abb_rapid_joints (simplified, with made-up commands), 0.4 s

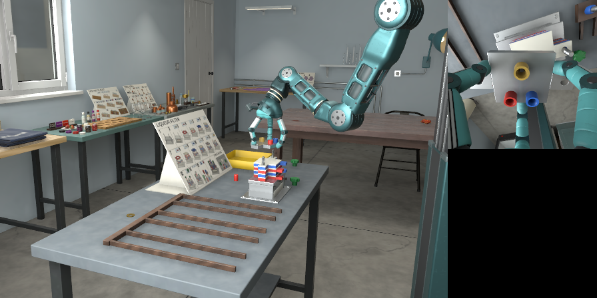R joints 33 18 104 38 -102 126, 451 -166 1002, 0 0 -100, -81 -58 0, 83, tips 0 -56 152, 46 27 152, -34 20 152. Torso joints 799. Base. Camera 231 1327 1316, 24 -94 -22, -97 -25 1
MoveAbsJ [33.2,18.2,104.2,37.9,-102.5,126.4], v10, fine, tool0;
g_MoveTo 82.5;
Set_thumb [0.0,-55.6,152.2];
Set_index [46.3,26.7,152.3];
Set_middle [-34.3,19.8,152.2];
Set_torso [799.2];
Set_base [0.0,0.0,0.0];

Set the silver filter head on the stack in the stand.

MoveAbsJ [33.2,17.8,105.4,38.0,-103.0,126.8], v30, fine, tool0;
g_MoveTo 67.7;
Set_thumb [0.0,-28.1,147.4];
Set_index [9.3,11.7,142.3];
Set_middle [-2.3,3.8,138.2];
Set_base [-0.6,0.0,0.0];
